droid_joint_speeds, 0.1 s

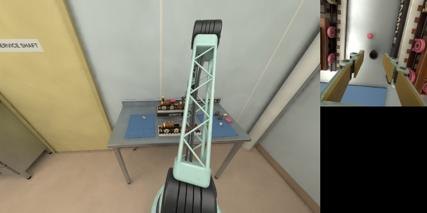R joints 69 47 99 0 34 -108, 317 -757 980, 0 0 -100, 62 -78 0, 56. Torso joints 244. Base. Camera 31 139 1692, 48 -67 -57, -81 -58 0

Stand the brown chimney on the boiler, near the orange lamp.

[0.00, 0.12, 0.02, 0.00, -0.14, 0.00, 0.74, 0.000, 0.000, 0.000, 0.00]
